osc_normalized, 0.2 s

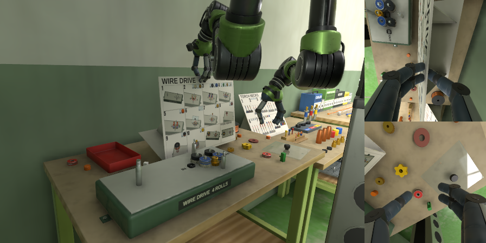R 225 -382 137, 0 1 -100, -68 -74 0, 47, tips 0 -33 145, 12 32 146, -12 32 147. L 439 -159 312, 0 0 -100, 98 -21 0, 0, tips 0 8 145, 12 -8 146, -12 -7 146. Base. Camera -65 609 360, 59 -77 -24, -79 -62 3

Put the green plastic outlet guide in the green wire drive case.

[-0.002, 0.000, 0.002, 0.000, 0.000, 0.000, 0.24, 0.000, 0.000, 0.000, 0.000, 0.000, 0.000, 0.000, 0.000, 0.000, 0.076, -0.017, -0.082, 0.000, 0.000, 0.000, 1.00, 0.000, 0.000, 0.000, 0.000, 0.000, 0.000, 0.000, 0.000, 0.000, 0.000, 0.000, 0.000]
